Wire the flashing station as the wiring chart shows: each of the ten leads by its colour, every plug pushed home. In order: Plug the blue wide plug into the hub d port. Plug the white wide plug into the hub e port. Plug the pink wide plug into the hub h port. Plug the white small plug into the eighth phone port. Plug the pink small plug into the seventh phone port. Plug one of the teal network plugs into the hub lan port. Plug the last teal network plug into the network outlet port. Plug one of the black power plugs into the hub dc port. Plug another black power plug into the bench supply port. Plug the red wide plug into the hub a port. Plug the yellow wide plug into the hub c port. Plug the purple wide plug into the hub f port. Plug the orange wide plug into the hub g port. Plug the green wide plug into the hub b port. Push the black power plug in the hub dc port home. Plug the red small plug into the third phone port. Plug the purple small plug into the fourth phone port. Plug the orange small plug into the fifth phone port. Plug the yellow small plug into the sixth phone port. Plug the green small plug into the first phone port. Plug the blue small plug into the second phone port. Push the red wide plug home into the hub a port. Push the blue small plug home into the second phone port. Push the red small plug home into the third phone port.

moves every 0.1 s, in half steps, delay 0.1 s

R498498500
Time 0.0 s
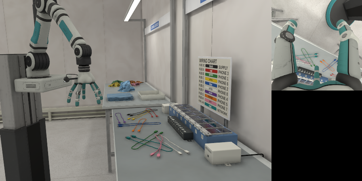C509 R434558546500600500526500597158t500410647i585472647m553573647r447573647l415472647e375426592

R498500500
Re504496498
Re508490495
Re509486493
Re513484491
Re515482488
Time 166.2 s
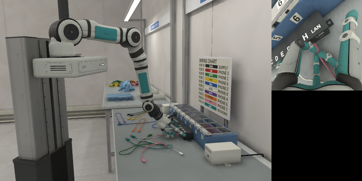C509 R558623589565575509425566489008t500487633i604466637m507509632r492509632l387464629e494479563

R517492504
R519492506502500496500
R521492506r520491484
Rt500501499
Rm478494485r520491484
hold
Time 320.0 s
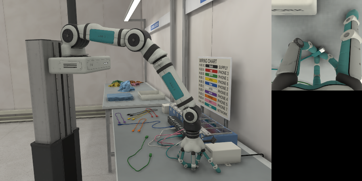C509 R564628495504600504428506431015t500486632i604466637m509513632r491513632l396466637e504485517

Ri494502504l506502504
R496500500
R492492501500496500500
R486484503500490500500i494502504l506502504
R475488507500480500500i493502504r501496497l506503504
R465492507500470500500i494502504l507502504
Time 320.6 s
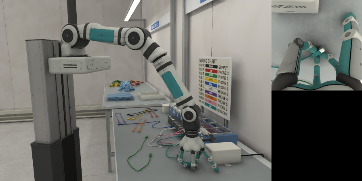C509 R562627496504600504432506427014t500486632i599468640m509513632r491513632l402468640e505480517

R457496508500464500500i494502503l506502504
R455498510500462500500
R453500511500460502500l503501502
R453498511500458500500i497501501r502497498l501501500
R457498512500458500500
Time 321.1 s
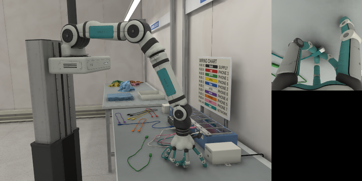C509 R552626498502600505458505409015t500486632i592470644m509513632r491513632l408470644e504475516

R465498511500460500500
R477500512500462500500t500504498l502501501
R491500513500466500500
R519498510500480500500
R541500508
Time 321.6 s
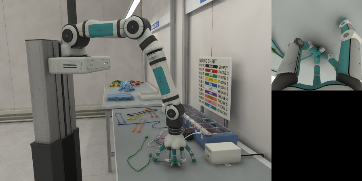C509 R544626502501600506495506400014t500486632i590471644m509513632r492513632l409470644e504471516

R537508504
R518514502
hold
R502512500498500502500
hold
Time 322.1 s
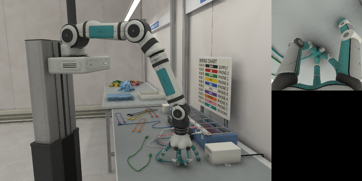C509 R551627503501600506498506400014t500486632i588470645m509513632r492513632l405470643e505475518

hold
Ri501501500l504501502
Rt500501498i507499497m500499498r500499498l499500499
Rt500495500i516496491m503502500r497502500l490497493
Rt500492500i518496490m505505500r495505500l492497495
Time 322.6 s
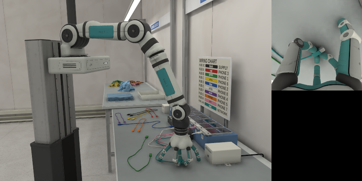C509 R552627503502600507498507400015t500486632i588470645m509513632r492513632l404469642e505475518

Rt500492501i514497491m505505501r495506501l485495489
Ri511497492r497504501
Ri509497493l490497491
Ri508497494r499501501l496499496
Ri503499497m500502501l499500499
